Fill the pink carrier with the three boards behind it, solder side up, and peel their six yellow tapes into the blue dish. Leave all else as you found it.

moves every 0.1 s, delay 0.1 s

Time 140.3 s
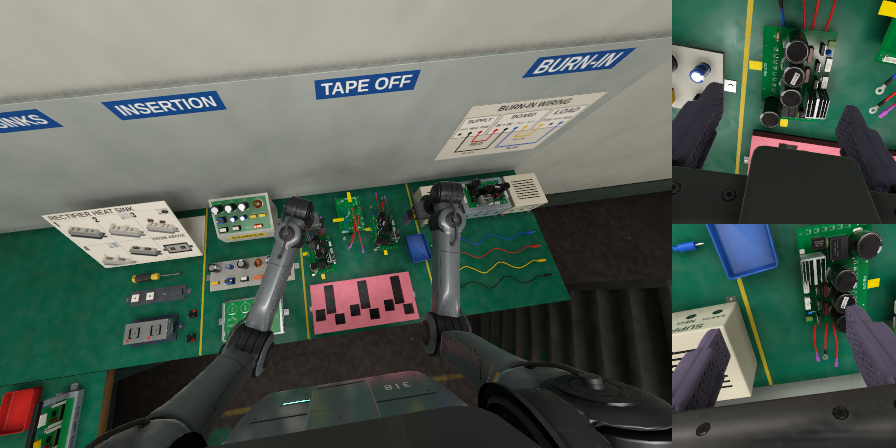C572 R577694320500600500401500486094e567648230 L474701310500600500599500514094e450645223

hold
B499497505
B496491517
B493482534
B490474549
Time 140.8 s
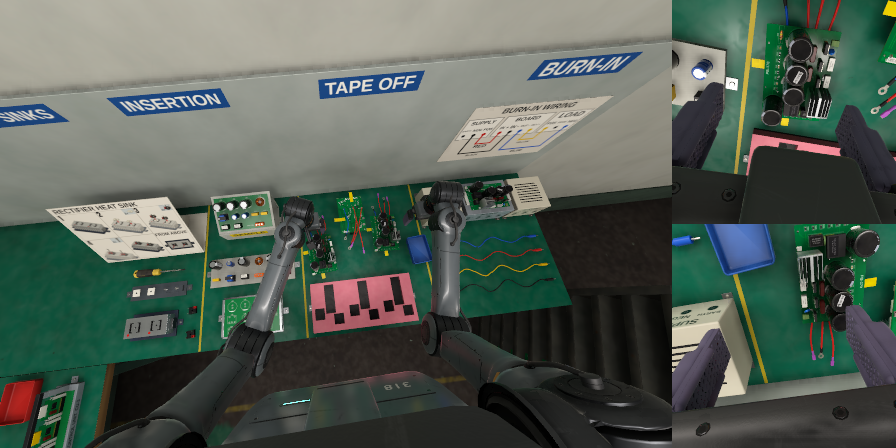C572 R576694320500600500401500486094e566648230 L474701310500600500599500514094e450645224

B488469559
B488466565
B488465566
B488467562
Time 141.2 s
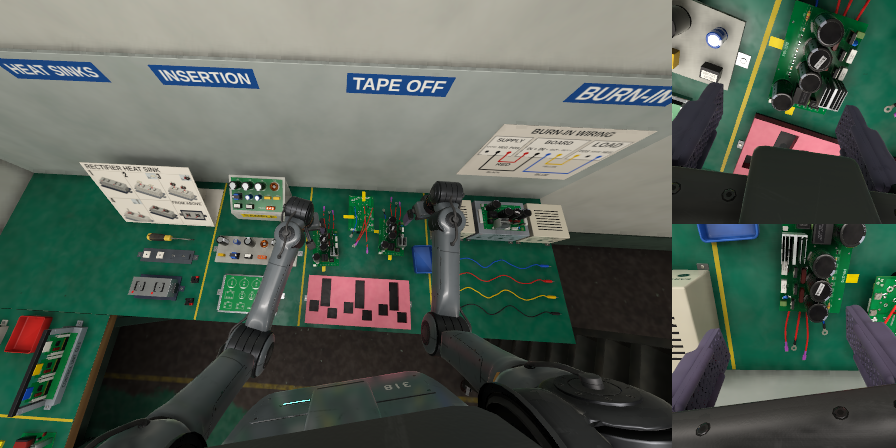C572 R576694320500600500401500486094e565648229 L474701310500600500599500514094e449645225

B489472553
B492479540
B495488524
hold
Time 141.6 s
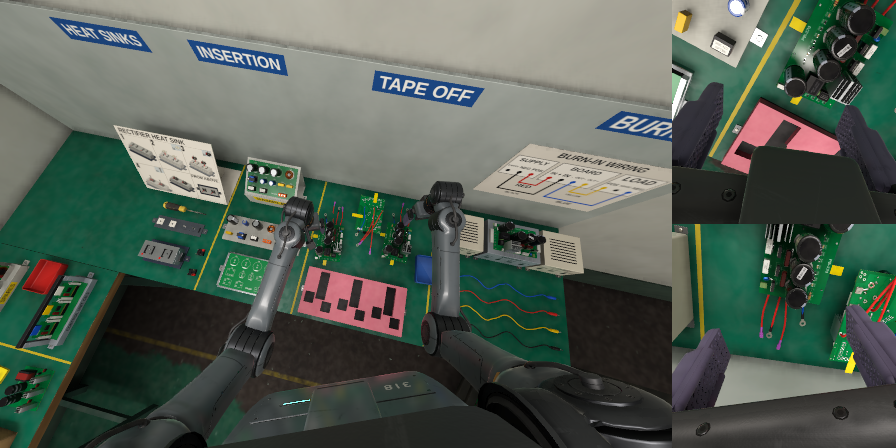C572 R577694320500600500401500486094e566648230 L475701310500600500599500514094e450645223

hold
hold
hold
hold
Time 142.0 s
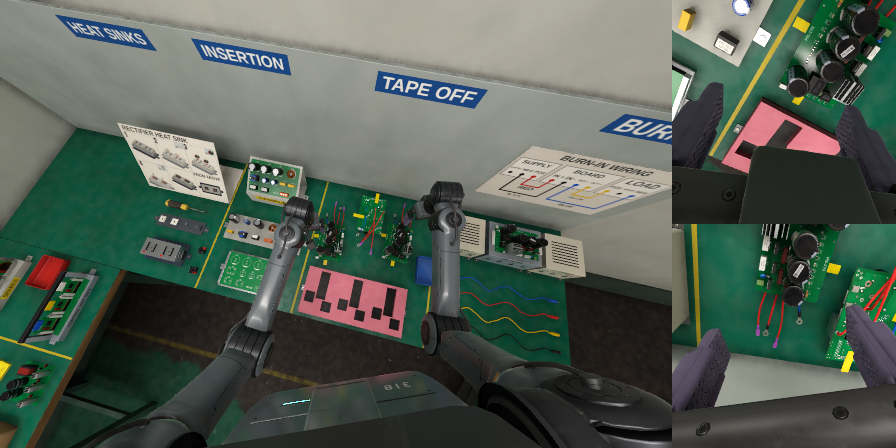C572 R577694320500600500401500486094e567648230 L474701310500600500599500514094e450645223

hold
R498498501503494495462 L484507500508494500460
R496497503506488490500 L468515499517488499460
R493497502507485487500 L453520494524484497460
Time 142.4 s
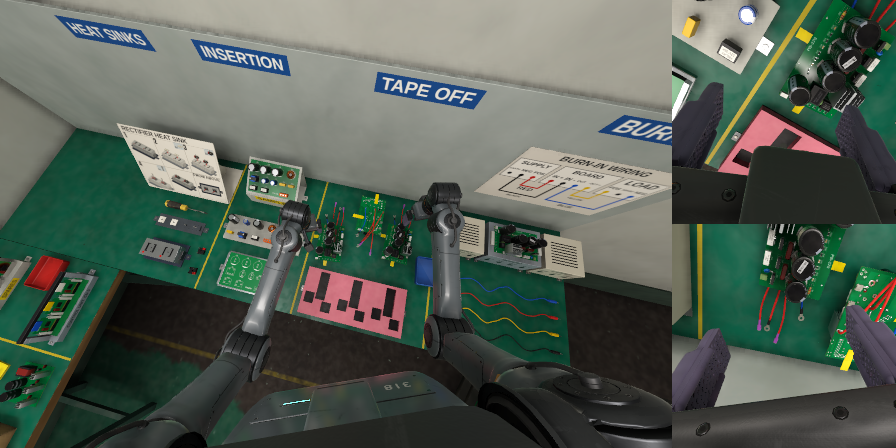C572 R576693321505600503402506480094e568648229 L470703310500600508598498520094e448646220

R493495504507483484500 L447516495530482495460
R492493505507480481500 L449503492534484493460
R490493505506477479500 L455489488534488491465e496494428
R490493504505475477500 L466476484532493489500e498488434
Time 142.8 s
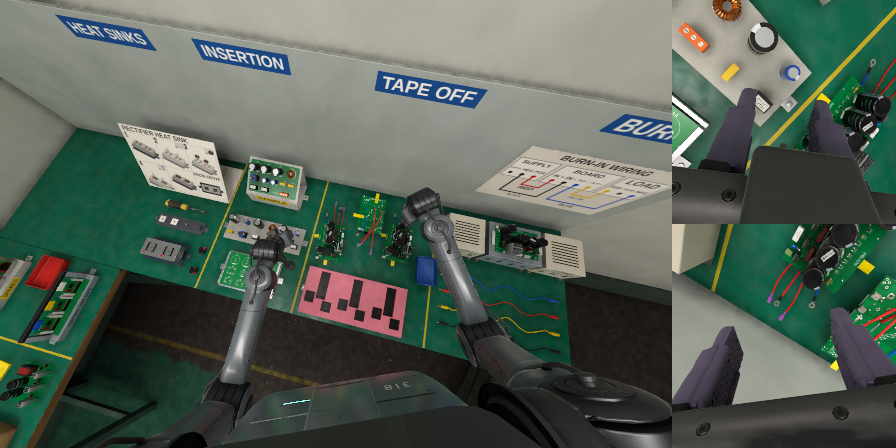C572 R573691322528594519417534456064e588645227 L449707307501586551590476538037e440648193

R489493505505474476500 L476466482531497488500e497484442
R489493503503472475500 L489457477529501485500
R489494501501471474500 L500450472526505483500
R489496500499469475500 L509444468524509481500
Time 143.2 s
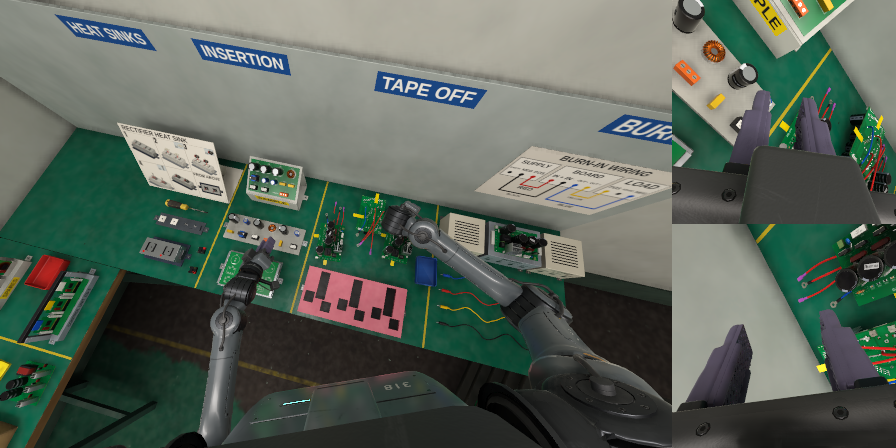C572 R568688323549577540459562433056e610631244 L440691298514555583580445523024e438642167

R491498499497467476500 L519439463522513478500
R493500497495465478500 L525439460519515477500
R496501495492465482500 L526443461516516478500
R500501493487466486500 L524451466512514481500
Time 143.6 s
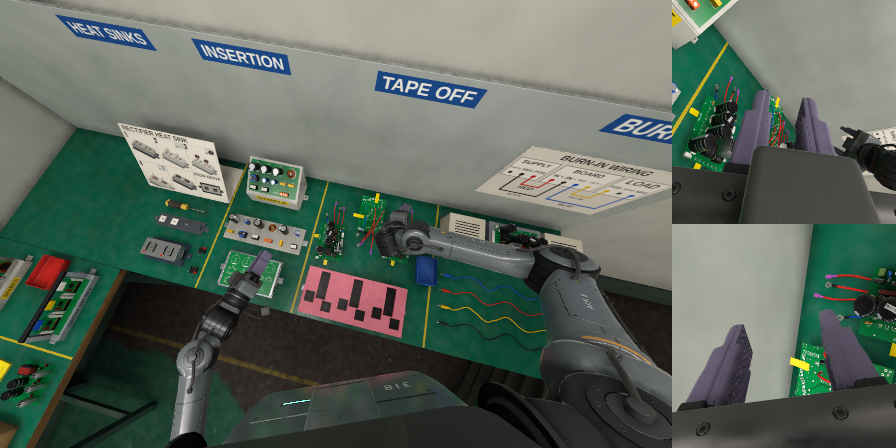C572 R564687323547562563520563425056e615615264 L448665282542519589560421489024e432631150

R503502493483467490500 L519463474509511486500
R506500494479468493500e516453517 L512477484506508491500
R508496496475470495500e520457506 L505490494
R508494497473473497500e520466496
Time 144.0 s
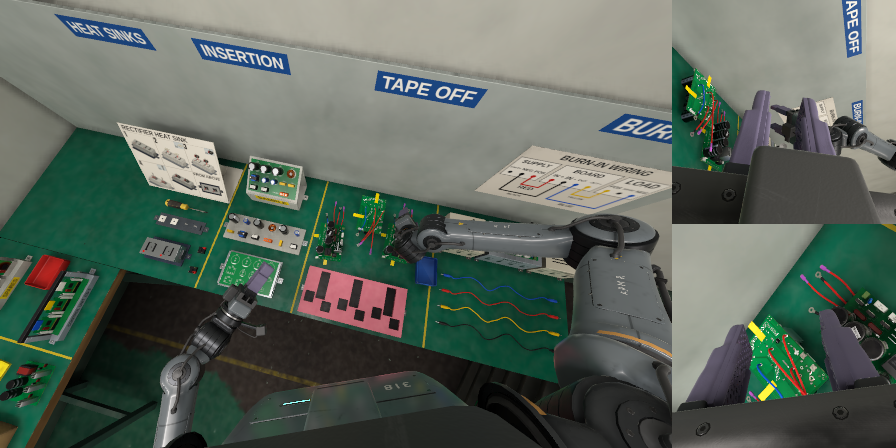C572 R566687320524574563564537433056e620596274 L455651272556500583542413472024e428625143

R508492497472476498500 L501500499
R507489499473478499500 L500500500
R507489500474481500500
R506489500477483501500
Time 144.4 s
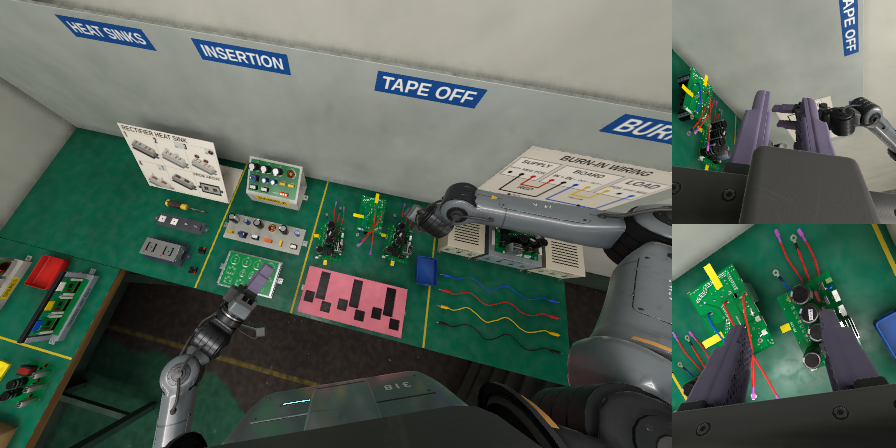C572 R570683319508594534587510451056e627583273 L455651272556500583542413472024e428625143

R504490501480486502500
R504491500483488502500e494490509
R504492500486489502500e493488510
R503494500489492502500
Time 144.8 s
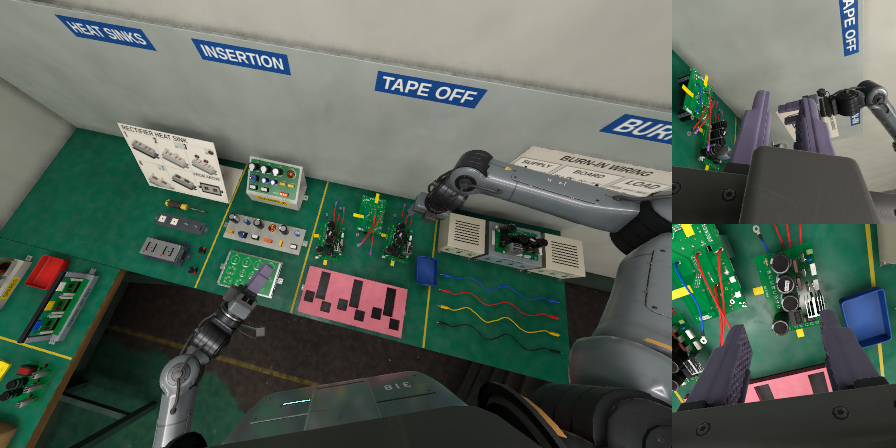C572 R572679319502600507595501469056e626578276 L455651272556500583542413472024e428625143

hold
hold
R500500500500500500500
hold
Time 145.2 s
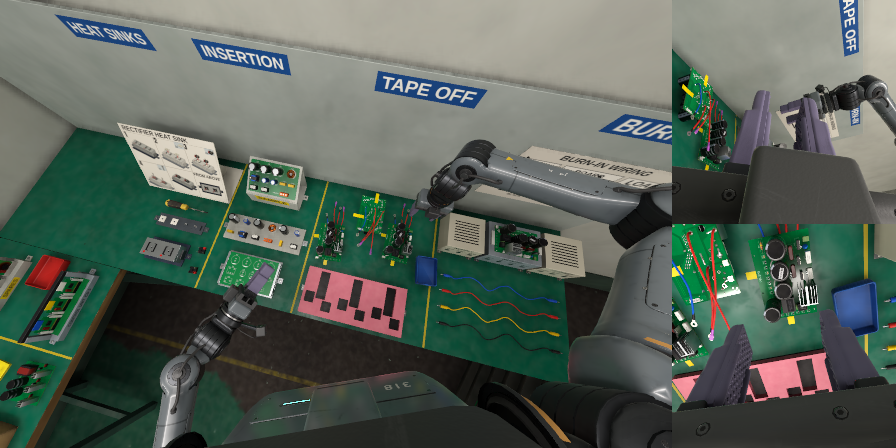C572 R573678319500600500597500474056e624576278 L455651272556500583542413472024e427625143

hold
R500501500 L500501500
R500505500e500505500 L500505500e500505500
R500511500e500511500 L500510500e500512500
R500516500e500517500 L500516500e500517500
R500520500e500520500 L500521500e500520500
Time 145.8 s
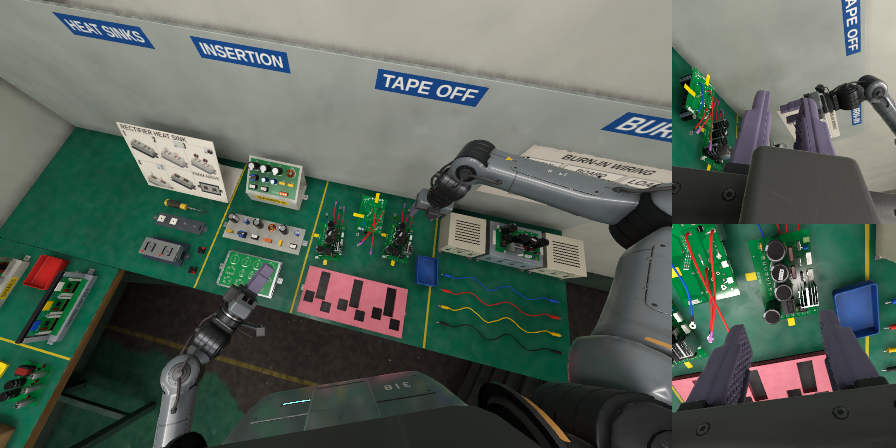C572 R573678319500600500597500474056e624576278 L455651272556500583542413472024e427625143

R500525500e499523500 L500525500e500522501
R500527500e499523501 L500526500e500522501
R500523500e499521500 L500523500e500521501
R500520500e500520500 L500520500e500520500
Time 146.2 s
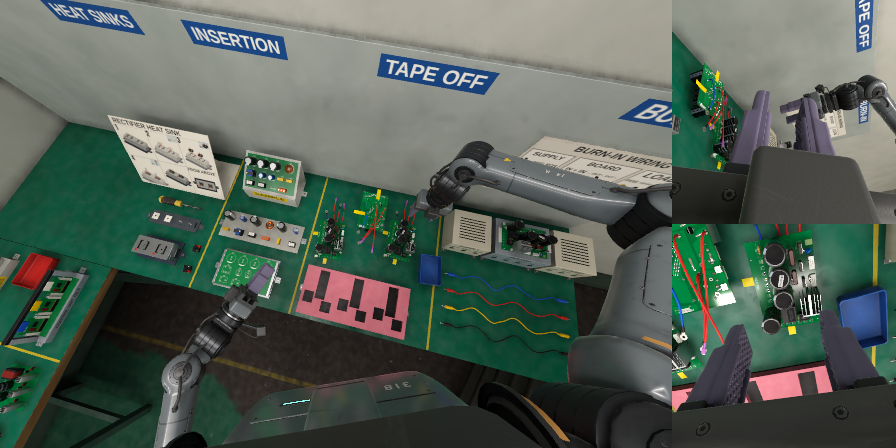C572 R573679319500600500597500474056e624577278 L455653272556500583542413472024e427625144

R500518500e501520500 L500518500e500520500
R500519500e500520500 L500519500e500520500
R500520500e500520500 L500521500e500520500
R500520500e500520500 L500520500e500520500
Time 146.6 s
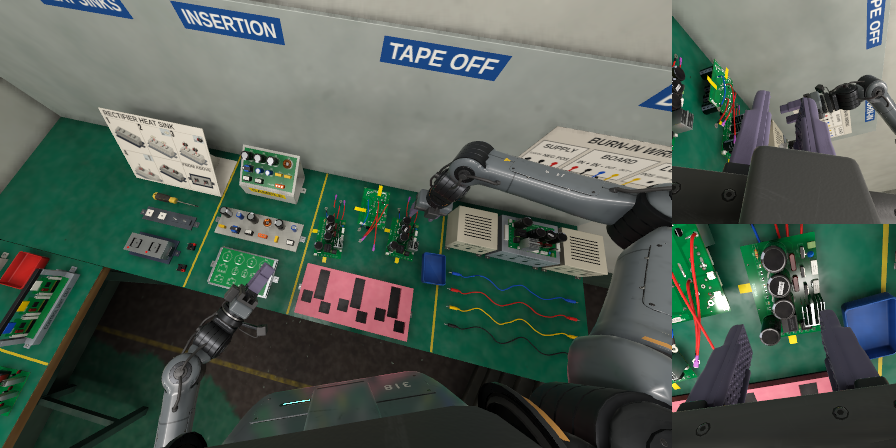C572 R573679319500600500597500474056e624577278 L455653272556500583542413472024e427625144

R500520500e500520500 L500519500e500520500
R500519500e500520500 L500519500e500520500
R500519500e500520500 L500520500e500520500
R500520500e500520500 L500520500e500520500
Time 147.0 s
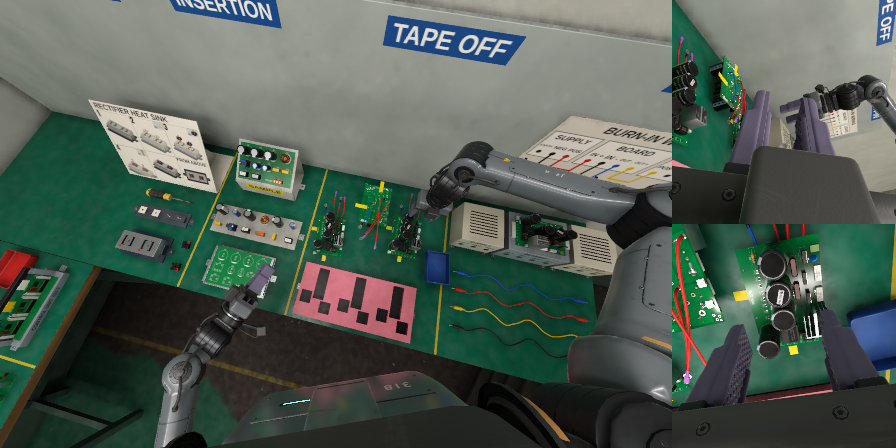C572 R573679319500600500597500474056e624577278 L455653272556500583542413472024e428625144

R500520500e500520500 L500520500e499520500
R500521500e500520500 L500521500e499521500
R500521500e500521500 L500521500e500521500
R500518500e501519499 L500518500e501520499
